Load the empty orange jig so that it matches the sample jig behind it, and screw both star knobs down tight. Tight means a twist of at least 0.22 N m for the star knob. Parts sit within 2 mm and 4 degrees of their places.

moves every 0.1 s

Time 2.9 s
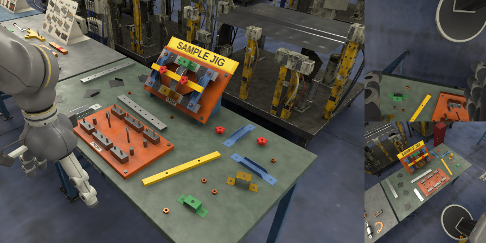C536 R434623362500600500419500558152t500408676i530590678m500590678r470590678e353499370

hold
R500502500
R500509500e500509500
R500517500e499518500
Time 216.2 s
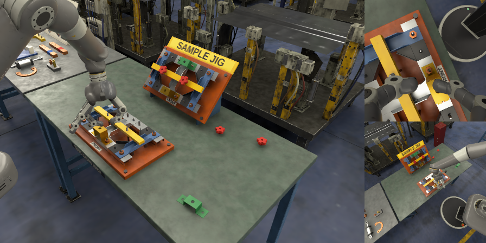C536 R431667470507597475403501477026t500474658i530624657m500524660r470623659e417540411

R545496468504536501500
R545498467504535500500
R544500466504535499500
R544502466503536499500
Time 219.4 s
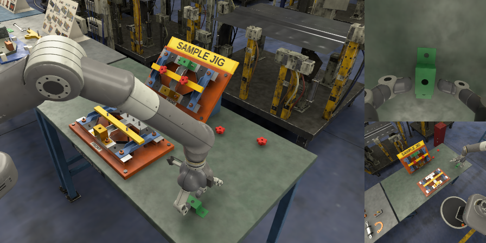C536 R511694402499600499562501579039t500467658i530625657m500530660r470622659e440561377

Rt500506500m500495500
Rm500495500
Rt500503500m500495500
Rt500503500m500495500
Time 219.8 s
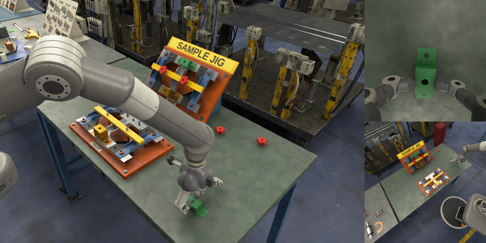C536 R511694402500600499562501579028t500472658i530625657m500524660r470622659e440561377

Rt500503500m500495500
Rt500499500m500499500
Rt500501498i500498502m500495497r500501499
Ri500495504r500499500
Rt500503499i500494505m500495498
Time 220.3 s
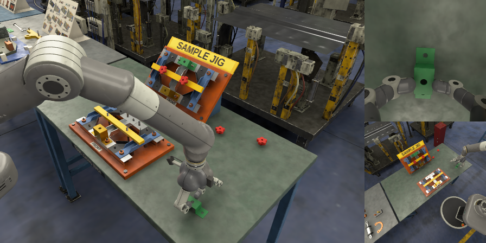C536 R511694402500600499562501579025t500473657i530621660m500521659r470619662e440561377

Ri500495504m500496499r500500499
Ri500497503
R500496501i500498502r500504497
R499492501
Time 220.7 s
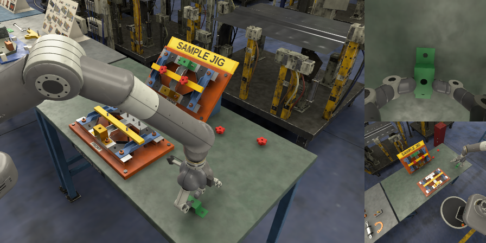C536 R511693402499600499562501579025t500473658i530618663m500521660r470617664e440561377

R498486504
R496481509
R491479523500501500500
R484479536500502501500
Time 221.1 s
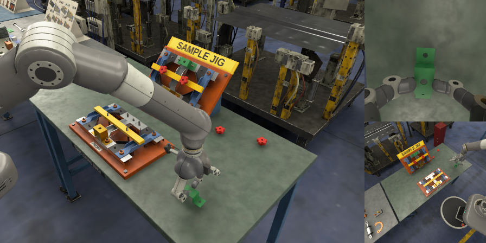C536 R508685409500600499563501578025t500473658i530617663m500521660r470620661e437556379

R480480546500502500500e490485519
R478482552500502500500
R476483554500502500500
R476483554500502501500
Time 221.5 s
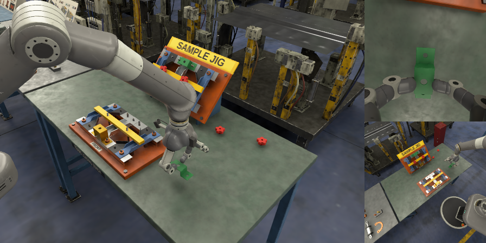C536 R497677432500600499565501576025t500473658i530617663m500521660r470620661e431549389

R476483554500502501500
R476484553500502500500
R474485553500502500500
R471487553500502501500
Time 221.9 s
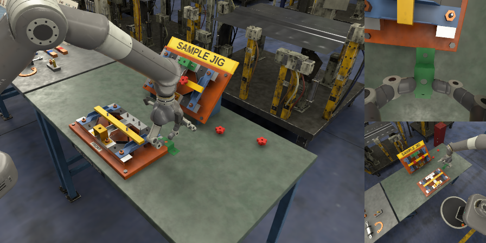C536 R486671455499600499568501574024t500473658i530617663m500521660r470620661e426545401

R470490553501502501500
R469493552e490499523
R466496551500501500500e490501524
R465499550500501500500e489502526
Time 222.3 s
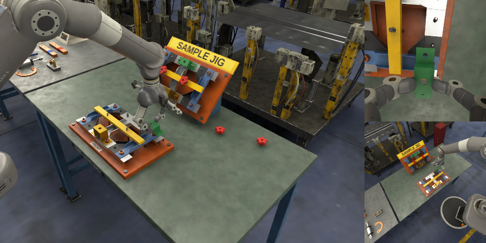C536 R471668477499600499569501572024t500473658i530617663m500521660r470620661e421545412

R464501549500501500500t500504499m500495499e489503527
R463502548500502500500e489505527
R464505545e489506526
R467507540501501500500e491508524
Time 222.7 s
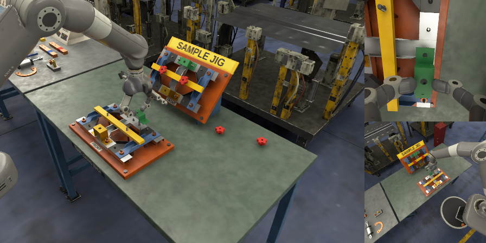C536 R455670498499600499571502570023t500474658i530617663m500521661r470620661e416547424

R476509529e494508518
R485510517e497507512
R494506507e500504506
Re501501501
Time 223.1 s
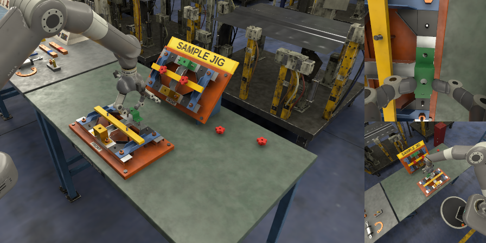C536 R449673504499600499571501570023t500474658i530617663m500521661r470620661e414550430

hold
hold
R500502500501500499500
R499504500502500498500
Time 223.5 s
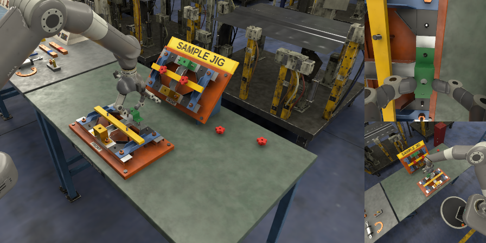C536 R449674504500600500571500570023t500474658i530617663m500521661r470620661e414550430

R499506500501500498500
R500508499
R500510500
R500510500
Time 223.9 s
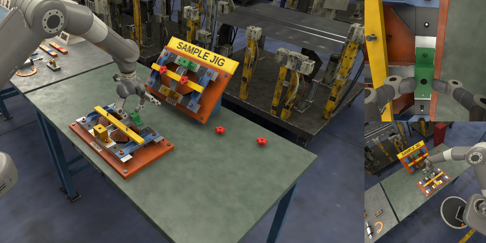C536 R449678504501600501571499570023t500474658i530617663m500521661r470620661e414550431

R500510500
R500509500
R500505500
hold
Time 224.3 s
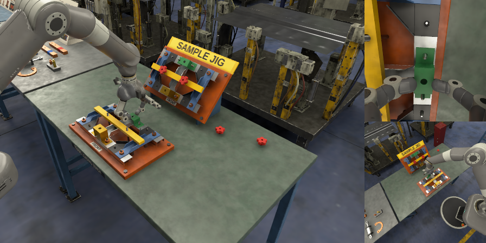C536 R449681504501600501571499570023t500474658i530617663m500521661r470620661e415552432

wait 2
R500500500t500502499m500496498
Rt500501499m500499499
Rt500499500m500501500
Rt500498500m500502500
Rt500496500m500504500
Rt500494501m500505500
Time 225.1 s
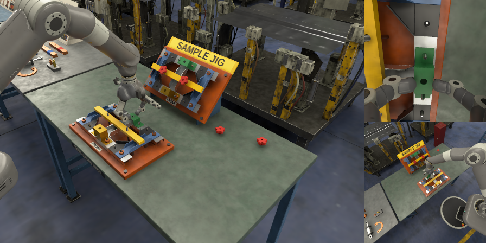C536 R449681504501600501571499570027t500472658i530617663m500523661r470620661e415552432

Rt500488502i500503497m500511500r500502498
Rt500491501i500505496r500503497
Rt500496500i500506495r500504496
Rt500500499
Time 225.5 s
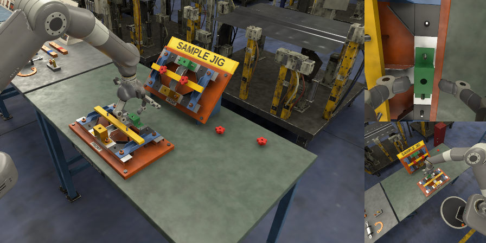C536 R449681504501600501571499570046t500463659i530622659m500533661r470619662e415552432

R500498500t500501499i500502498
R500489500
R499479500500499500500i500501499
R495476502500497500500
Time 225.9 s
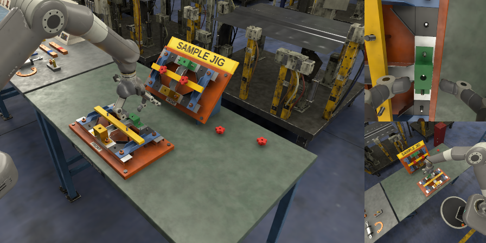C536 R449676504501600501571499570046t500464658i530624657m500533661r470620662e413550431

R491478506500494500500
R482483514499488500500
R473487521499481500500
R463486526499476500500e492499508
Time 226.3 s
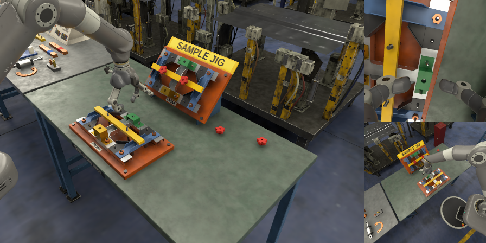C536 R441668510501600501557499582046t500464658i530624657m500533661r470620662e409547431

R459483529499474500500
R457482531500473501500
R458482531500474501500
R463483527499478500500
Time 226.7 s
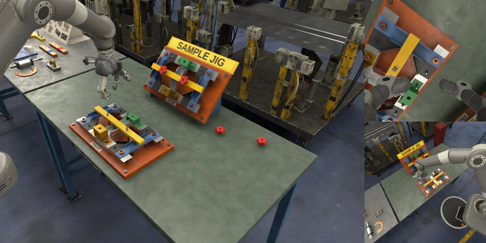C536 R422660523500600501520499598046t500464658i530624657m500533661r470620662e404546436

R470486522499483500500
R480495515500489500500
R488502509500493500500
hold
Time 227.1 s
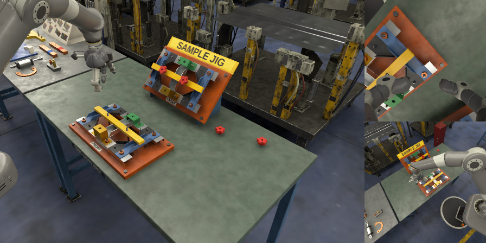C536 R412658529501600500500500600046t500464658i530624657m500533661r470620662e400548440

hold
hold
R500500500
Rt500494507i500496504m500507506
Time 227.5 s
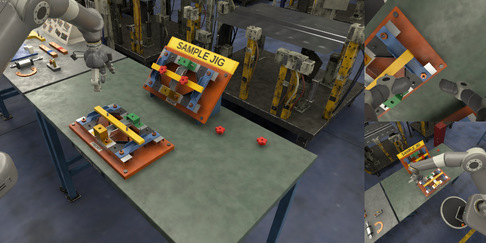C536 R412658530500600500500500600046t500464658i530624657m500533661r470620662e400548440

Rt500479516i500485511m500524516
Rt500462519i500475517m500544517
Rt500456512i500472516m500546509
Ri500480510
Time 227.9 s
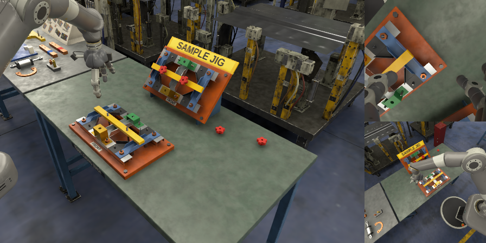C536 R412658530500600500500500600126t500428679i530601673m500577679r470620662e400548440

Rt500483499m500513499
Rt500490497
hold
hold
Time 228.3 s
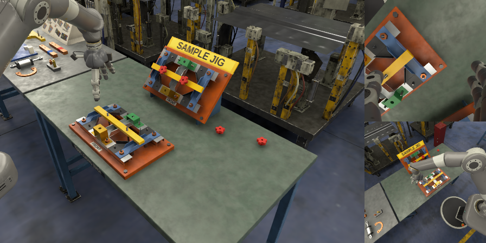C536 R412658530500600500500500600152t500410677i530591678m500590678r470620662e400548440

B500500496
B500500488
B499500479
R501500499 B499500471
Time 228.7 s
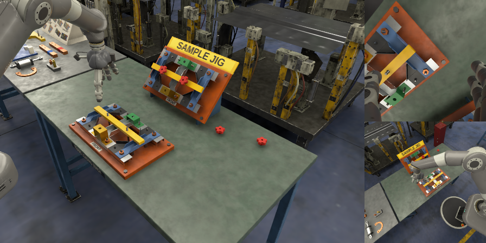C536 R417658527501600500503500600152t500407676i530591678m500590678r470620662e403548439

R501500499 B499500464
B499500456
R501500499 B499500449
B499500442
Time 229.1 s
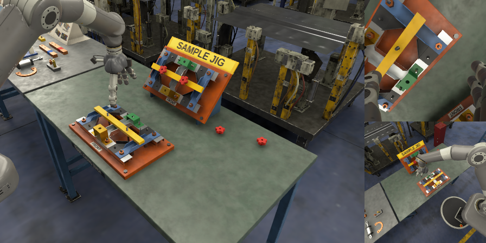C536 R438658517501600499516500599152t500407676i530591678m500590678r470620662e412548431

B499500437
R501500500 B499500432
B499500427
B499500424
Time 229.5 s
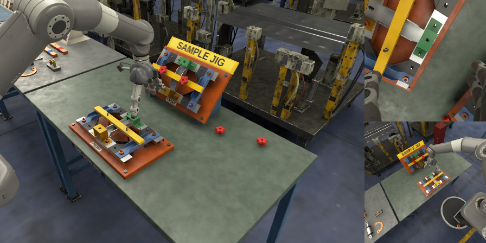C536 R467658495500600499536500593152t500407676i530591678m500590678r470620662e424548416

B499500422
B499500420
B499500418
R500500499 B498500418
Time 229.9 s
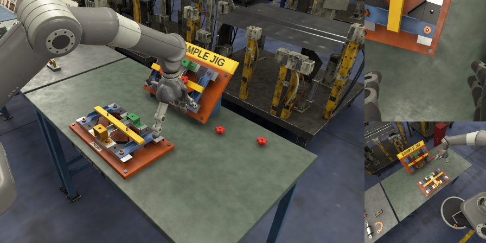C536 R495658462500600499558500582152t500407676i530591678m500590678r470620662e433548396

B498500419
B499500422
B499500424
B499500427
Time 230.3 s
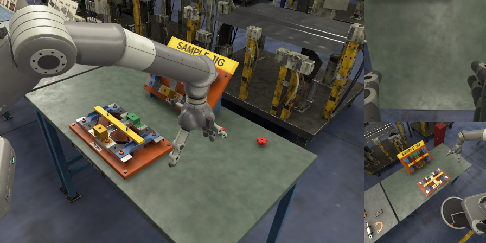C536 R513658423500600499576500565152t500407676i530591678m500590678r470620662e438548374

B499500432
B499500437
R500499501 B499500442
B499500449
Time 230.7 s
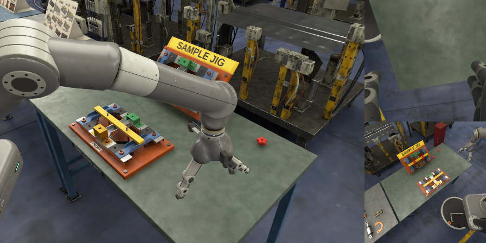C536 R521658390500600500587500549152t500407676i530591678m500590678r470620662e438548356

R500500501 B499500456
B499500463
R500500501 B500500470
B500500479
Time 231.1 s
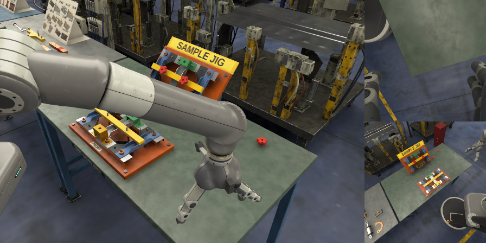C536 R523658370500600500592500539152t500407676i530591678m500590678r470620662e436548346

R500500501 B500500487
R499500502 B501500496
B508500507
B519501520
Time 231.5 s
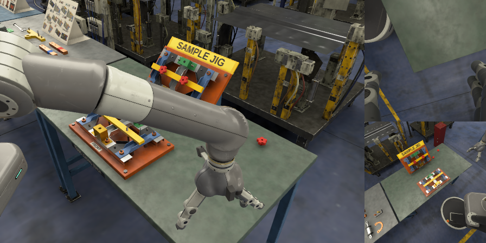C536 R523657367500600500593500537152t500407676i530590678m500590678r470620662e437548345

B532501531
R502502502500499500500 B543502540
R502501501 B552502549
B558503555
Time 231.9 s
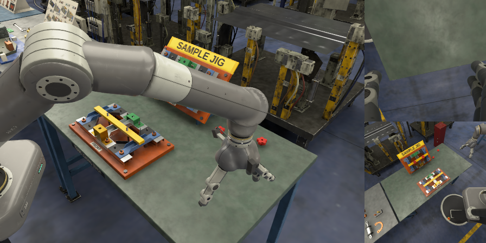C536 R540658391500600500587499549152t500407676i530590678m500590678r470620662e456548357

B561503560
R499500502 B563504562
B561504559
B556503554
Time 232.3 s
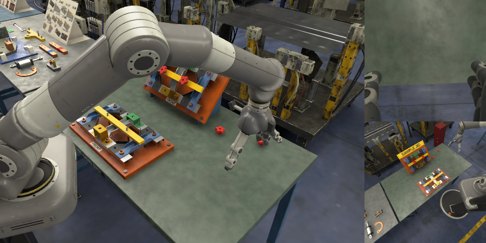C536 R558658429500600500576500565152t500407676i530590678m500590678r470620662e482548380

R500499499 B548502546
B538502537
R499499498 B527501527
B515501514
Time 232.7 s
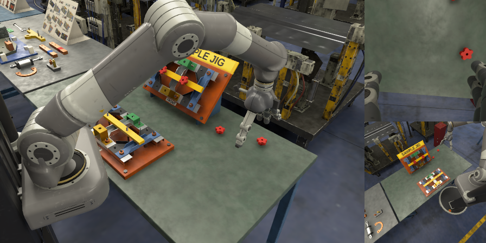C536 R567658454500600500568500573152t500407676i530590678m500590678r470620662e497548397

R500499497
hold
hold
hold
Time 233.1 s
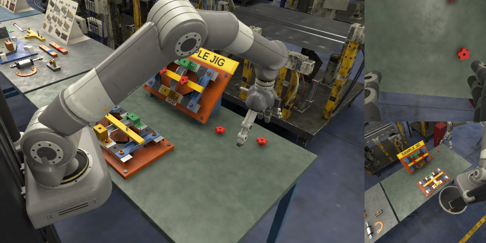C536 R567658455500600500568500573152t500407676i530590678m500590678r470620662e498548398

hold
hold
hold
hold
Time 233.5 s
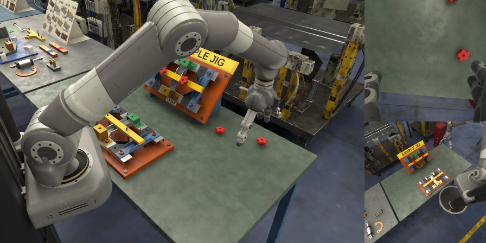C536 R567658455500600500568500574152t500407676i530590678m500590678r470620662e498548398

hold
hold
R504506506501508499500t500509500i500491500m500492500r500505495 B500500500
R510513513501516499500t500512500i500488500m500488500
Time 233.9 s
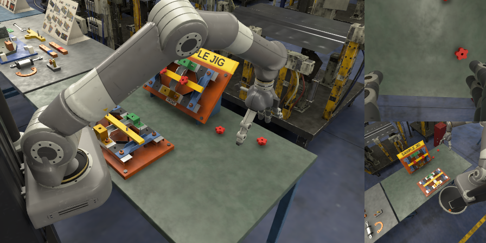C536 R568659457501600501574499568149t500413676i530584679m500585679r470620661e498548399

R516522521501525498500t500511500i500489500m500489500
R521528526502532497500t500509499i500489499m500490499
R524532530502535497500t500508500i500489500m500490500
R525533531501536496500t500507500i500489500m500489500
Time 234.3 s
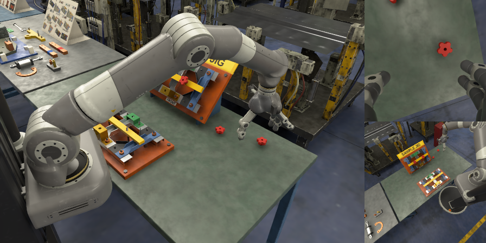C536 R578672469504600501597496526123t500424676i530570678m500571678r470619662e504560410

R524532530501534495500t500507500i500488500m500489500
R521529527501530495500t500507500i500488500m500489500
R515524519500521496500t500508500i500488500m500489500
R509521512500513497500t500508500i500488500m500489500
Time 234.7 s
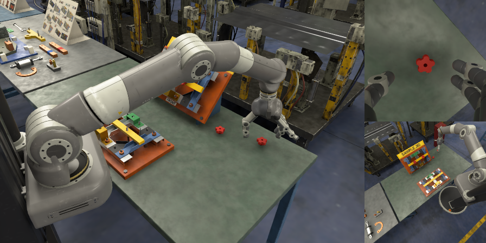C536 R585684479509600498599491486101t500432676i530555678m500557678r470619662e506577424

R504512505501506498500t500509500i500488500m500489500
Rt500510500i500488500m500488500
Rt500510500i500488500m500488500
R500499500500500500500t500510500i500490500m500488500
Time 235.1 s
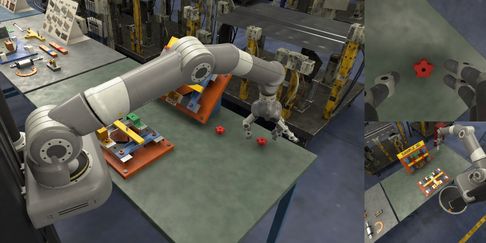C536 R586686480510599499598490483077t500443676i530540678m500543678r470619662e506579426

Rt500510500i500495500m500495500
Rt500511500i500497500m500495500
Rt500511500i500498500
Rt500512500
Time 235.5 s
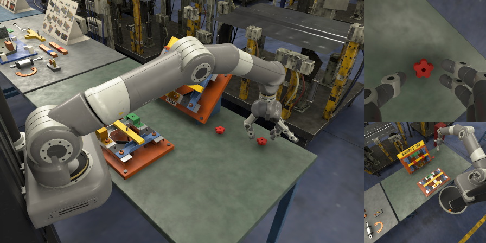C536 R586686480510600499598490483058t500455676i530536678m500537678r470619662e506579426

Rt500503499i500496499m500496499r500505496
Rt500510498i500491498m500490498r500502498
R500501500t500504499i500498500m500498500r500505496
R500507500t500511498i500496499m500495499r500501499
